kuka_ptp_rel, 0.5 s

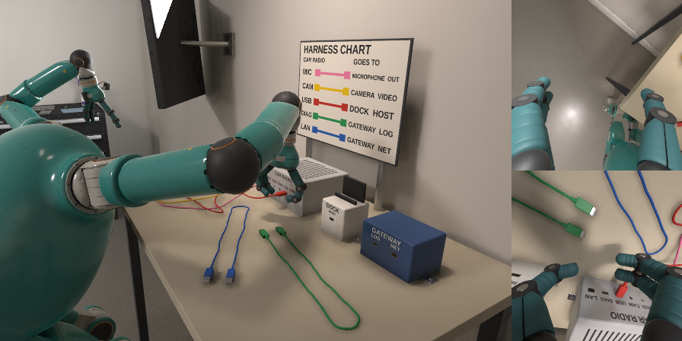R joints 121 106 -73 106 -69 99 113, 453 -395 69, -1 6 -100, -14 99 6, 47, tips 0 -33 129, 12 32 131, -12 31 130. L joints 141 125 -65 126 -67 111 -35, 340 419 165, 24 9 -97, 33 -94 0, 126, tips 0 75 145, 12 -74 147, -12 -74 147. Torso joints 305. Base. Camera -184 -991 432, 65 69 -31, 73 -68 0

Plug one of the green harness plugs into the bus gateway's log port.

R: PTP_REL {A1 -5.64, A2 6.08, A3 0.69, A4 2.41, A5 -0.06, A6 -0.83, A7 -52.19}
R: GRIP(47.0)
